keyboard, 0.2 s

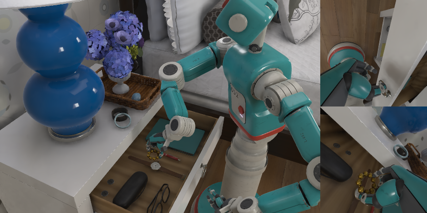R -20 698 677, -10 99 -11, -82 -2 57, 23, tips 10 8 82, 10 53 83, 4 29 42, -7 28 37, -14 27 34. L 150 739 543, -55 0 83, 0 -100 0, 14, tips 10 -14 82, 10 -48 83, 4 -29 49, -6 -27 43, -14 -26 39. Camera 812, 0 60 80, 100 0 0

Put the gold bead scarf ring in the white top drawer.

R> d13 f37 s11 x15 thumb -1 -4 1 index -1 5 1 L> x1
